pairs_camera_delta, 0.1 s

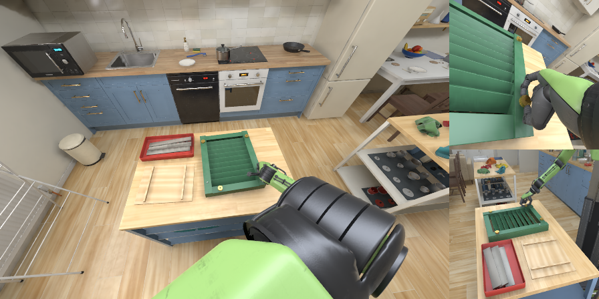R 202 145 857, 0 62 79, 26 -76 60, 4, tips 7 33 107, 27 61 109, 6 44 71, -10 41 64. Base. Head -35 52. Camera 818, 0 -62 -79

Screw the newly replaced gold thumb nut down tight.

position x=+0 y=+0 z=+1 grip=-4 thumb thumb_x=+8 thumb_y=+2 thumb_z=-2 index index_x=-6 index_y=-2 index_z=-2 middle middle_x=+0 middle_y=+0 middle_z=+0 ring ring_x=+0 ring_y=+0 ring_z=+0 | base forward=+0 left=+0 turn_left=+0.0 | head pan=+0.1 tilt=+0.0
